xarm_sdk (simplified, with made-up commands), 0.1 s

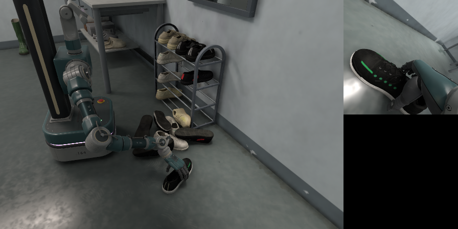R 524 -437 48, 0 -9 -100, 83 -56 5, 96, tips 18 -14 122, 21 97 126, 2 100 125, -13 99 122, -23 87 109. Base. Camera 274 -1282 1057, 20 80 -57, 97 -22 2
arm.set_servo_cartesian([524.3, -436.6, 47.5, 177.0, 4.0, 55.5])
arm.set_gripper_position(850)
arm.move_thumb(17.7, -14.5, 121.8)
arm.move_index(21.4, 96.6, 126.2)
arm.move_middle(1.6, 99.8, 125.1)
arm.move_ring(-13.3, 99.0, 122.0)
arm.move_little(-22.9, 86.6, 108.9)
base.move(0.0, 0.0, 0.0)

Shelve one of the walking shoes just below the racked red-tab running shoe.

arm.set_servo_cartesian([524.1, -436.4, 47.3, 177.0, 4.1, 55.5])
arm.set_gripper_position(824)
arm.move_thumb(14.3, -13.2, 123.0)
arm.move_index(21.5, 95.6, 126.2)
arm.move_middle(3.0, 95.6, 125.4)
arm.move_ring(-13.2, 95.7, 122.1)
arm.move_little(-27.1, 92.8, 107.9)
base.move(0.0, 0.1, 0.0)
